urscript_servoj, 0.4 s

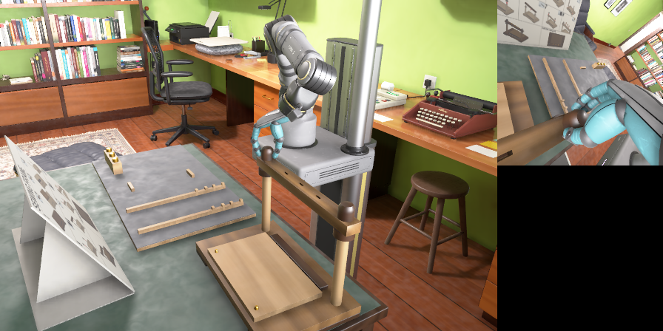R joints -28 33 44 80 -49 102 134, 361 305 247, 0 1 -100, 48 -88 -1, 27, tips 12 20 104, 20 58 106, 5 60 106. Torso joints 592. Base. Camera 830 1055 620, -44 -79 -42, -87 49 0
servoj([-0.4876, 0.5779, 0.7655, 1.3891, -0.8612, 1.7785, 2.3426])
rq_move(171)
set_thumb([0.012, 0.020, 0.104])
set_index([0.020, 0.058, 0.106])
set_middle([0.005, 0.060, 0.106])
set_torso([0.592])
set_base([0.000, 0.000, 0.0000])

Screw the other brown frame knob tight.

servoj([-0.0626, 0.1541, 0.9961, 1.9048, -0.8545, 1.0091, 1.5417])
rq_move(140)
set_thumb([0.013, 0.015, 0.104])
set_index([0.020, 0.062, 0.106])
set_middle([0.005, 0.064, 0.105])
set_base([0.000, 0.000, -0.0001])
